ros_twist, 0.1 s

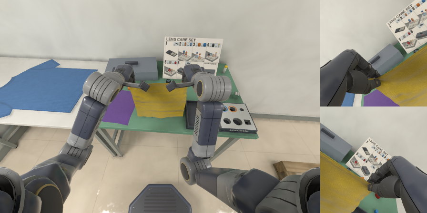R 530 -105 1135, 41 1 -91, 91 5 41, 0, tips 14 44 125, 22 53 127, 4 53 127, -12 49 121, -28 50 109. L 530 130 1133, 41 -2 -91, -91 4 -41, 0, tips 15 -39 125, 22 -51 126, 4 -49 126, -12 -49 121, -27 -49 110. Base. Head 0 52. Camera 108 7 1498, 62 0 -78, 0 -100 0

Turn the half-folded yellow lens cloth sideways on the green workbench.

right_twist: {linear: {x: 0.001, y: -0.005, z: -0.001}, angular: {x: 0.00, y: 0.00, z: 0.00}}
right_gripper: {position: 0.000}
right_thumb: {thumb_x: 0.000, thumb_y: 0.000, thumb_z: 0.000}
right_index: {index_x: 0.000, index_y: 0.000, index_z: 0.000}
right_middle: {middle_x: 0.000, middle_y: 0.000, middle_z: 0.000}
right_ring: {ring_x: 0.000, ring_y: 0.000, ring_z: 0.000}
right_little: {little_x: 0.000, little_y: 0.000, little_z: 0.000}
left_twist: {linear: {x: 0.001, y: -0.005, z: 0.000}, angular: {x: 0.00, y: 0.00, z: 0.00}}
left_gripper: {position: 0.000}
left_thumb: {thumb_x: 0.000, thumb_y: 0.000, thumb_z: 0.000}
left_index: {index_x: 0.000, index_y: 0.000, index_z: 0.000}
left_middle: {middle_x: 0.000, middle_y: 0.000, middle_z: 0.000}
left_ring: {ring_x: 0.000, ring_y: 0.000, ring_z: 0.000}
left_little: {little_x: 0.000, little_y: 0.000, little_z: 0.000}
cmd_vel: {linear: {x: 0.047, y: -0.249}, angular: {z: 0.46}}
head: {pan: 0.00, tilt: 0.00}
